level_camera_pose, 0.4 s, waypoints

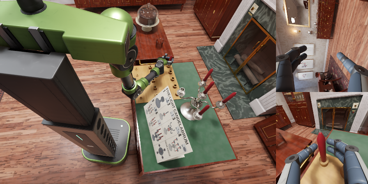R 316 927 938, 75 34 57, 61 0 -80, 24, tips 0 -20 145, 12 20 146, -12 20 147. L -560 734 926, -12 18 98, 2 98 -18, 80, tips 0 49 146, 12 -48 147, -12 -48 147. Base. Camera 1817, 2 85 53, 100 -2 0
R579732485575534557561500420024t500500500i500500500m500500500 L360684481488518598502598482080t500500500i500500500m500500500 B500500500

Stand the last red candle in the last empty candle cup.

R579732485575534557561500420002t500502500i500492500m500497500
